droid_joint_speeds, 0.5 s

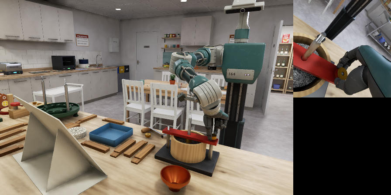R joints 85 13 -102 54 124 -102 -135, 533 -26 129, -3 7 -100, -100 9 4, 22, tips 14 29 124, 24 64 125, 7 68 125, -10 43 56, -22 41 51. Torso joints 841. Base. Camera 1244 94 447, -83 -50 -24, -51 86 1

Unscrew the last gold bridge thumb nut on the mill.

[0.04, -0.18, -0.11, -0.01, -0.34, -0.24, -0.77, 0.93, 0.004, 0.008, -0.003, -0.001, -0.003, 0.000, 0.000, -0.004, -0.001, 0.000, 0.000, 0.000, 0.000, 0.000, 0.000, 0.005, 0.000, 0.000, 0.002]
